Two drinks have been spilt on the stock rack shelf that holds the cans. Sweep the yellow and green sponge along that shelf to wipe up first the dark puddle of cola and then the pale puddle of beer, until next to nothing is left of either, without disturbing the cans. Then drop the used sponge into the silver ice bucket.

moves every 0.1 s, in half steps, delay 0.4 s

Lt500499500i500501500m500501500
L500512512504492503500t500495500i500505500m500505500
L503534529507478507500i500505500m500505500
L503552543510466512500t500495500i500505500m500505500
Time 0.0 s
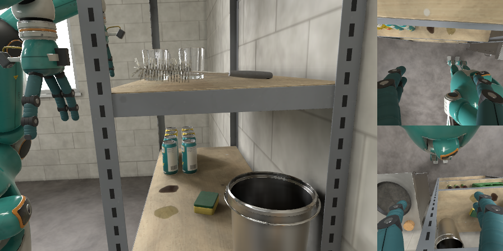C513 R436521372500600500498500600126t500425646i512574647m488574647e414484304 L433501459500600500502500400126t500575645i512426647m488426647e396480406

L498564550512456516500t500495501i500503501m500503501
L490568549510452516500t500484504i500512503m500512503
L481570542506448515500t500496502i500505501m500505501
L475566532498446514500t500488502i500511502m500511502
L472564524494446511500t500508497i500494498m500494498
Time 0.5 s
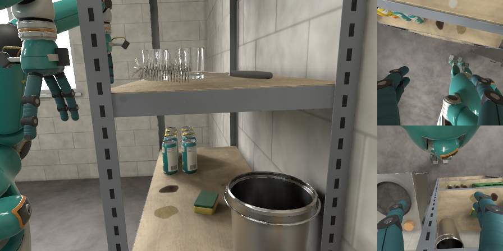C513 R436521372500600500498500600126t500425646i512574647m488574647e414484304 L433509466493600505521506402120t500569646i512432647m488432647e401482405

L473562514490446511500
L475560506489446508500t500510497
L477560502487446506500
L480558499487446504500
L484558497489446504500e525516522
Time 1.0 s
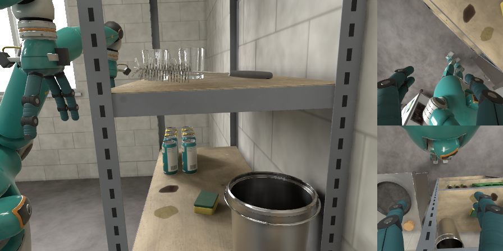C513 R436521372500600500498500600126t500425646i512574647m488574647e414484304 L427527475479598497564511424106t500562648i512439648m488439648e415490408

L486560496489444502500e511502522
L489560494491446503500e507500517
L493558493494446501500e502496514
L499560492496444501500e512508512
Re502500500 L504558490496444499500e527528508
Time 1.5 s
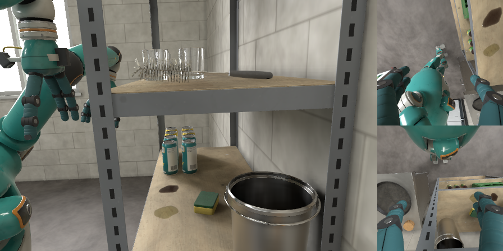C513 R436521372500600500498500600126t500425646i512574647m488574647e414484304 L422544475481595474593509465118t500569645i512433647m488433647e425496415

L509560491496446499500e541548507
L515560492498444498500
L524570492500444500500
L534574489502444500500
L548578494504450501500
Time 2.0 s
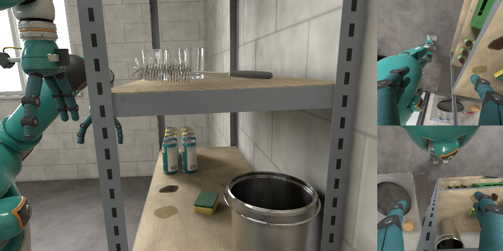C513 R436521372500600500498500600126t500425646i512574647m488574647e415485304 L421560472498593463598509517119t500569645i512433647m488433647e428499419

L559580499507456505500
L568580505507464507500
L578574508505472507500
L588556510503478505500
L596542505504482503500
